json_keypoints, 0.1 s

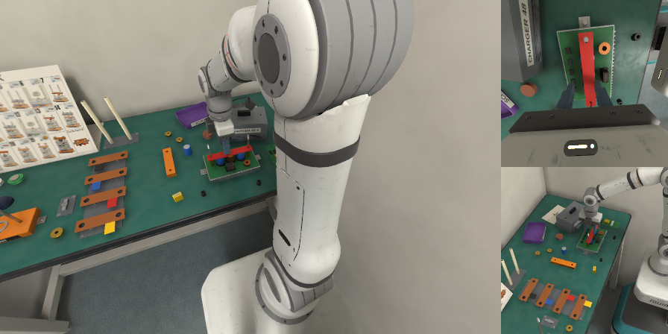R 476 41 91, 1 0 -100, -100 1 -1, 38. Camera -4 124 555, 60 -22 -77, -34 -94 0
{"arm": {"points": [474.2, 41.9, 210.7, 504.7, 41.2, 91.1, 447.0, 41.6, 90.3]}}

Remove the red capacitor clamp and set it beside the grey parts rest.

{"arm": {"points": [465.6, 47.1, 208.2, 494.9, 47.1, 88.4, 437.2, 46.9, 88.1]}}
